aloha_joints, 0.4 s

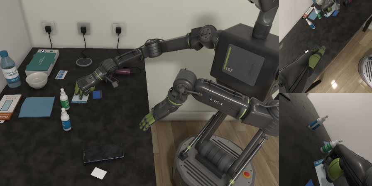R joints 37 58 -34 71 41 -32 7, 618 -538 25, 33 -30 -90, 94 6 33, 0, tips 21 44 80, 17 48 124, 6 43 75, -10 40 67, -22 38 60. L joints 89 10 -76 73 85 -85 10, 509 -29 163, -24 25 -94, -56 76 34, 29, tips 55 -104 74, 27 -142 99, 4 -153 102, -17 -145 97, -40 -122 85. Torso joints 304. Camera 1026 374 811, -53 -59 -61, -76 65 3
[1.548, 0.181, -1.329, 1.277, 1.475, -1.489, 0.168, 0.30, 0.055, -0.104, 0.074, 0.027, -0.142, 0.099, 0.004, -0.153, 0.102, -0.017, -0.145, 0.097, -0.040, -0.122, 0.085, 0.638, 1.008, -0.588, 1.240, 0.708, -0.565, 0.115, 0.00, 0.021, 0.044, 0.080, 0.017, 0.048, 0.124, 0.006, 0.043, 0.075, -0.010, 0.040, 0.067, -0.022, 0.038, 0.060, 0.304]

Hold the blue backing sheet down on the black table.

[1.548, 0.182, -1.329, 1.276, 1.475, -1.489, 0.167, 0.30, 0.055, -0.104, 0.075, 0.027, -0.143, 0.098, 0.004, -0.154, 0.102, -0.017, -0.145, 0.098, -0.040, -0.122, 0.085, 0.615, 1.091, -0.613, 1.169, 0.770, -0.466, -0.017, 0.00, 0.021, 0.044, 0.080, 0.017, 0.046, 0.124, 0.006, 0.043, 0.075, -0.010, 0.040, 0.066, -0.022, 0.038, 0.060, 0.304]
